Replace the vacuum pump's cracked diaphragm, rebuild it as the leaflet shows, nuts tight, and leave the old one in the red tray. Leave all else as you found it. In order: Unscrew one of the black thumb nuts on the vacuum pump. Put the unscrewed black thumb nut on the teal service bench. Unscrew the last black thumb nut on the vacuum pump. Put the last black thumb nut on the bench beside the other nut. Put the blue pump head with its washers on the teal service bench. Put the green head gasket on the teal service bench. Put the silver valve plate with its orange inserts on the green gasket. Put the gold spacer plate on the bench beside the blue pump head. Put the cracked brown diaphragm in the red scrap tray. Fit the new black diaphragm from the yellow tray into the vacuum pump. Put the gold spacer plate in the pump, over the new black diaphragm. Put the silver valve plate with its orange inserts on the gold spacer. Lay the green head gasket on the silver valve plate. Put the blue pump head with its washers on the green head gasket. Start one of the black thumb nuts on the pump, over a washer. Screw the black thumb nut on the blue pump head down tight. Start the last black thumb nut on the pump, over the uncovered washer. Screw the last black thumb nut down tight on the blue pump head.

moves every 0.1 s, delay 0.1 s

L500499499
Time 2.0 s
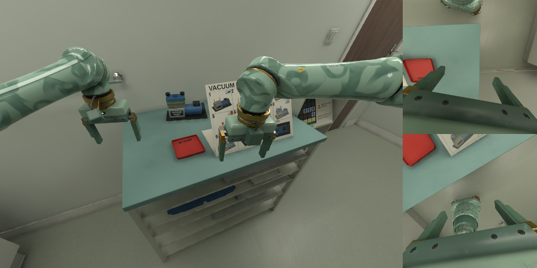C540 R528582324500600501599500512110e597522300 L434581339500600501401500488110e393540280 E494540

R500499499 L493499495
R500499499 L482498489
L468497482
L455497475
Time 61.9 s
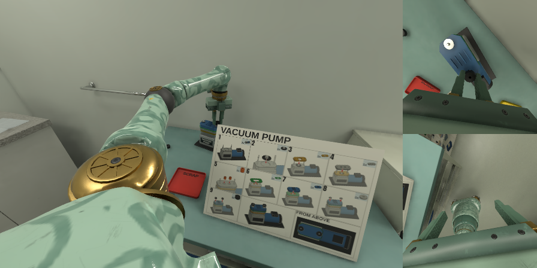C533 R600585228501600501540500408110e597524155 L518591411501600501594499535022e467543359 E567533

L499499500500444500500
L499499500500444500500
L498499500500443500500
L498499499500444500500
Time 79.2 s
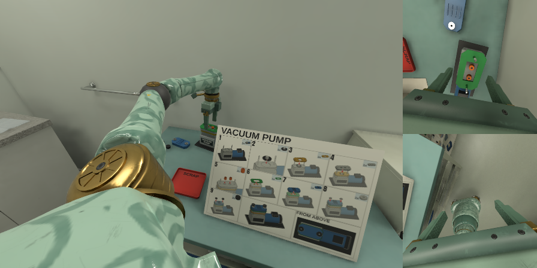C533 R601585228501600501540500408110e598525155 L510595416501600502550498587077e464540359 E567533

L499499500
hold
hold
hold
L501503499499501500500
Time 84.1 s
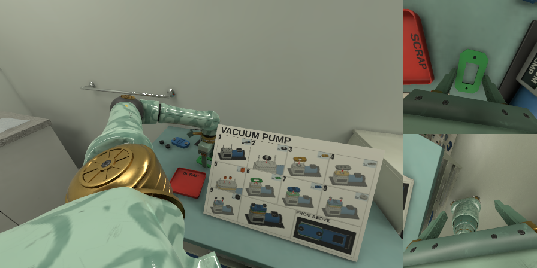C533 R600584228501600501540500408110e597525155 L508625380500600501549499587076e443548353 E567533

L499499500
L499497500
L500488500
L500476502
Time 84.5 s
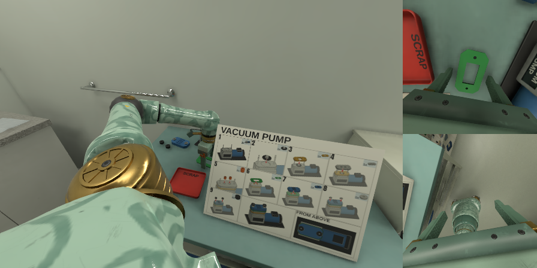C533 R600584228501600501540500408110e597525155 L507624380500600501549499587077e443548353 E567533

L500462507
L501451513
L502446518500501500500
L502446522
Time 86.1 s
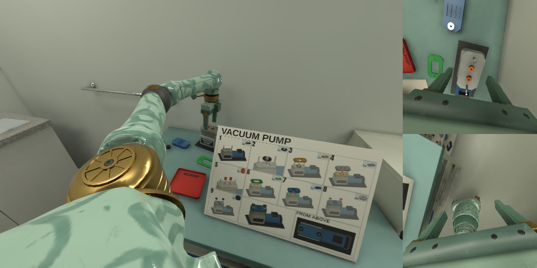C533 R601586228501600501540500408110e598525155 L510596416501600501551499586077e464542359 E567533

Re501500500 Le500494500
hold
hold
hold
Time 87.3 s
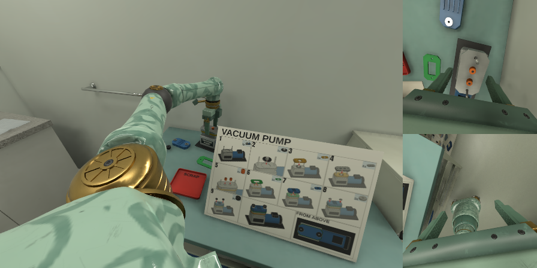C533 R601586228501600501540500408110e598526155 L512603415501600501551499586077e465543359 E567533

L500499500500500500469
hold
hold
hold
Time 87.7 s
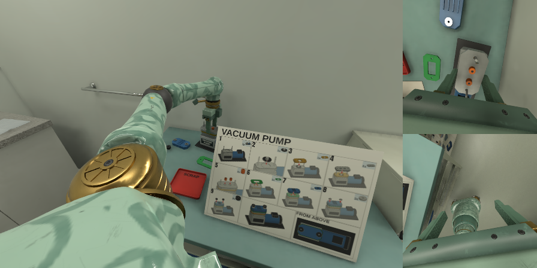C533 R601586228501600501540500408110e598526155 L512602416501600501550499586055e465543359 E567533

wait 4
L499492499
L499484499
L499479499
L499478499
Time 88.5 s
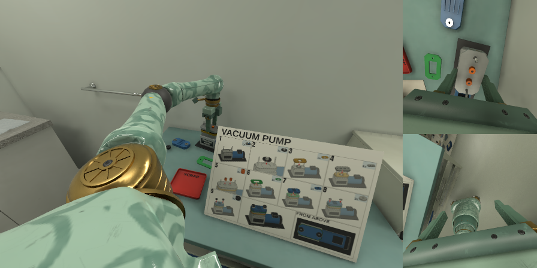C533 R601586228501600500540500408110e598526155 L512599415501600501550499586055e465542359 E567533

L500478499
L500478498
L499481493
L498485487
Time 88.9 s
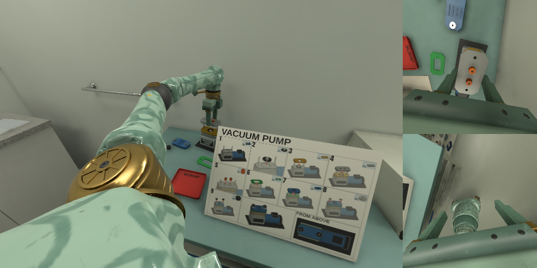C533 R601586228501600501540500408110e598526155 L512590415501600501550499586055e465540359 E567533

L497491479
L496497472
L496503468
L496509467499499500500
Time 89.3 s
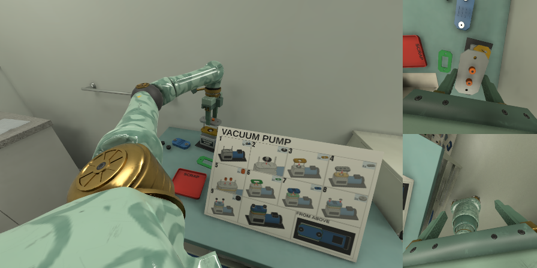C533 R601586228501600501540500408110e598526155 L510587405501600502550498586055e454542357 E567533

L496517470e480512494
L497524474e483512495
L497529478e486510494
L497530480e488507494
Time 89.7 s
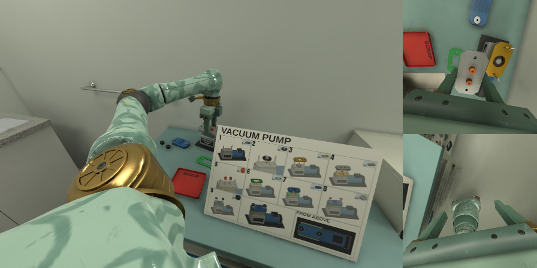C533 R600585228501600501540500408110e598525155 L509592394501600502550498587055e447545355 E567533

L497530482e490506495
L498530482e492505495
L498531482500499500500e493505496
L498530483e495505496
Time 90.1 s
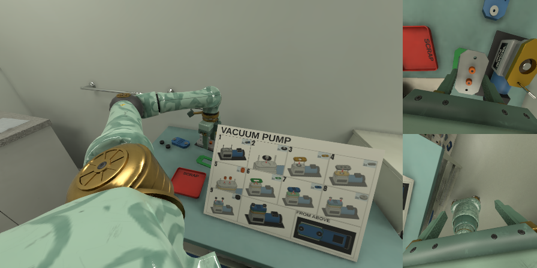C533 R600585228501600501540500408110e597525155 L508606386500600501550499587055e443547353 E567533

L498527487
L498524491
L498518495
L500512499
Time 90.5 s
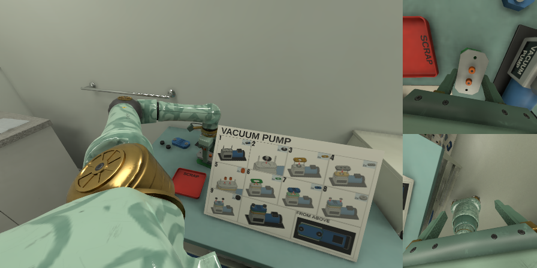C533 R601585228501600501540500408110e598525155 L508619380500600501549499587055e442549352 E567533

L500509500
L499507500
L499503500
hold
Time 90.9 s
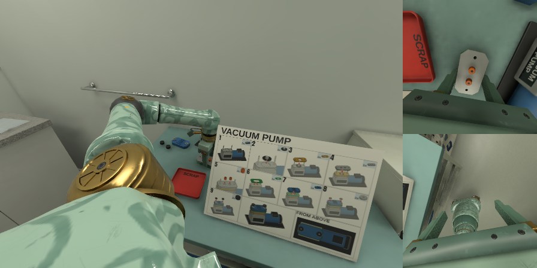C533 R601585228501600501540500408110e598525155 L508624380500600501549499587055e443549353 E567533

L500500499
hold
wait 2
L500500500500500500522
hold
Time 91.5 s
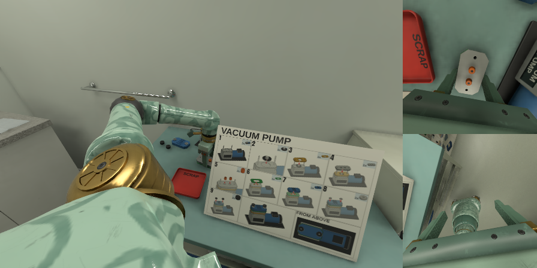C533 R601585228501600501540500408110e598525155 L508625380501600501549499587061e443549353 E567533

hold
hold
L499493500
L499481500
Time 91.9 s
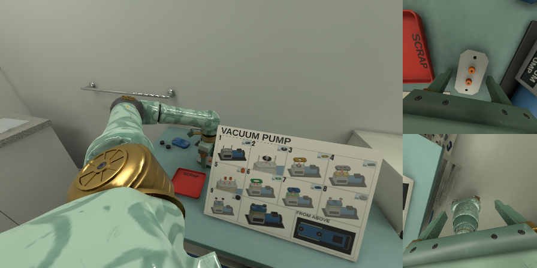C533 R601585228501600501540500408110e598525155 L508624380501600501549499587077e443549353 E567533

L500466502
L501452505
L502445510
L501444515
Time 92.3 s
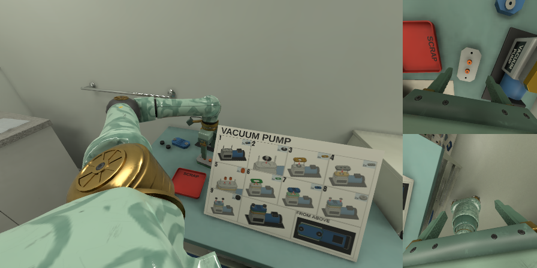C533 R601585228501600501540500408110e598525155 L508608382501600501549498587077e441549352 E567533

L502452525500501501500
L504466537
L505479548
L505492555500501500500
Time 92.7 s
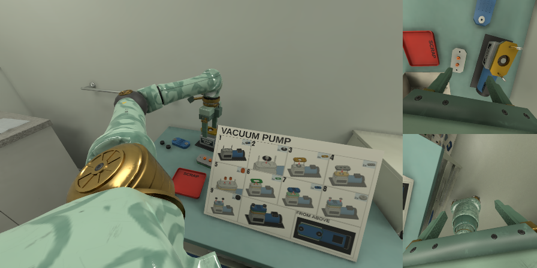C533 R601585228501600501540500408110e598525155 L509590395501600501550499587077e447545355 E567533

L505504551
L503516539
L502522525e519497503
L500523512
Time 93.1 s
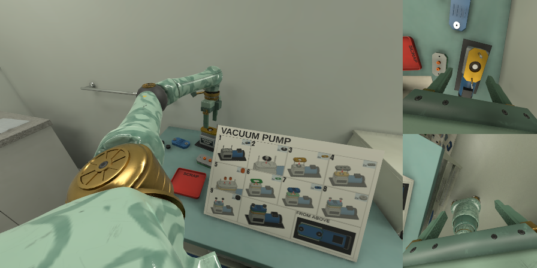C533 R601585228501600501540500408110e598525155 L510593414500600500550500586077e462541359 E567533

L500517505
hold
hold
L499499500
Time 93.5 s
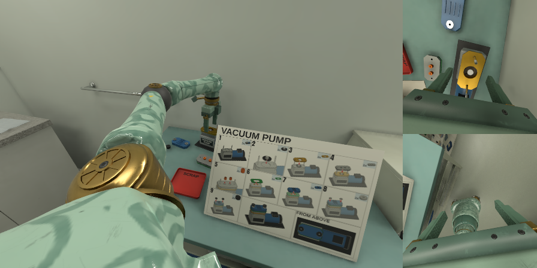C533 R601585228501600501540500408110e598525155 L510599416500600501551499586077e465541359 E567533

hold
hold
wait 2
L502505499
L503511498
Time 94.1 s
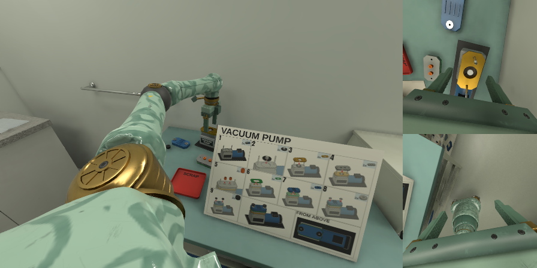C533 R601585228501600501540500408110e598525155 L510599416501600501550499586077e465542359 E567533

L503512498
L501509499
L499505500
hold
